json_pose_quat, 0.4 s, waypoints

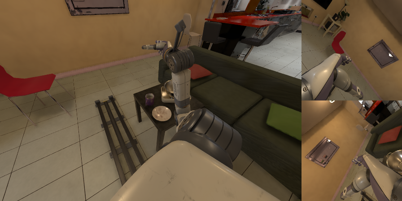R 436 -505 999, 100 7 -4, 6 -100 -6, 96, tips 15 -12 123, 21 106 124, 4 106 125, -13 107 122, -28 104 102. L 540 35 1149, 39 -91 -11, -91 -40 10, 96, tips 15 12 123, 21 -106 124, 4 -106 125, -13 -107 122, -28 -104 102. Base. Camera 99 -65 1148, 44 -57 -69, -79 -61 0
{"right": {"position": [0.436, -0.505, 0.999], "rotation": [0.043, -0.722, -0.003, -0.691], "gripper": 0.096, "thumb": [0.015, -0.012, 0.123], "index": [0.021, 0.106, 0.124], "middle": [0.004, 0.106, 0.125], "ring": [-0.013, 0.107, 0.122], "little": [-0.028, 0.104, 0.102]}, "left": {"position": [0.540, 0.035, 1.149], "rotation": [0.395, 0.641, -0.377, 0.539], "gripper": 0.096, "thumb": [0.015, 0.012, 0.123], "index": [0.021, -0.106, 0.124], "middle": [0.004, -0.106, 0.125], "ring": [-0.013, -0.107, 0.122], "little": [-0.028, -0.104, 0.102]}, "base": [0.000, 0.000, 0.000]}

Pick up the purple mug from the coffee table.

{"right": {"position": [0.437, -0.505, 0.998], "rotation": [0.044, -0.722, -0.003, -0.690]}, "left": {"position": [0.541, 0.035, 1.148]}, "base": [-0.053, 0.020, 0.071]}
